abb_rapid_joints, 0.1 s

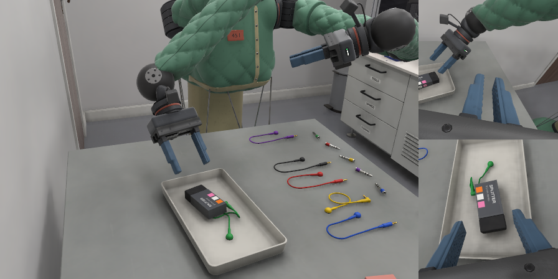R joints 121 -17 129 111 -60 -65 64, 825 -479 86, 70 14 -70, 21 -98 1, 64. L joints 86 14 -71 74 142 -73 115, 801 -210 282, -49 -80 -35, -85 52 1, 13. Torso joints 532. Camera 1529 -729 526, -82 34 -46, 39 92 0
T_ROB_R: MoveAbsJ [120.8,-17.3,128.8,110.5,-59.8,-65.3,64.5], vmax, fine, tool0;
T_ROB_R: g_MoveTo 64.3;
T_ROB_L: MoveAbsJ [85.9,14.4,-71.2,74.1,142.4,-72.7,115.1], vmax, fine, tool0;
T_ROB_L: g_MoveTo 13.5;
Set_torso [531.9];

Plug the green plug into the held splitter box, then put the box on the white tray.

T_ROB_R: MoveAbsJ [123.4,-17.6,127.9,111.8,-62.6,-65.9,65.6], vmax, fine, tool0;
T_ROB_L: MoveAbsJ [85.9,14.4,-71.2,73.9,142.5,-72.8,115.1], vmax, fine, tool0;
Set_torso [531.0];
